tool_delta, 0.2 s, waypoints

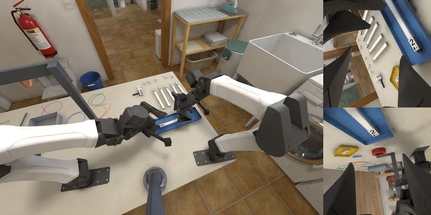R 80 530 360, -70 71 -11, 15 -1 -99, 75. L 1 489 302, 47 52 71, -41 84 -35, 75. Camera 638, 0 79 61, 100 0 0

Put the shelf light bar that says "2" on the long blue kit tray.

R498503494503501503500 L500500500
